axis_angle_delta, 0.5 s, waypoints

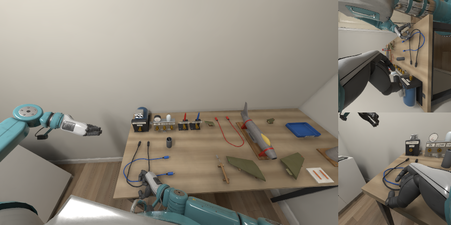R 219 187 18, -27 69 -67, 91 40 5, 20, tips 16 22 107, 17 71 108, 6 44 74. L 371 422 201, 64 -21 -74, 26 96 -5, 8, tips 17 -30 106, 18 -64 108, 6 -43 75. Base. Head 12 44. Camera 113 17 641, 70 15 -70, 21 -98 0

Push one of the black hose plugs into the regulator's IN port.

right position: -0.1 0.0 4.5; rotation: 0.27 0.20 0.94 0.1; gripper: 1.3; thumb: 0.1 0.3 -0.1; index: 0.0 -0.3 0.0; middle: -0.1 0.0 0.0
left gripper: 0.9; thumb: 0.0 0.0 0.0; index: 0.0 0.0 0.0; middle: 0.0 0.0 0.0
base: 0.0 0.0 0.0
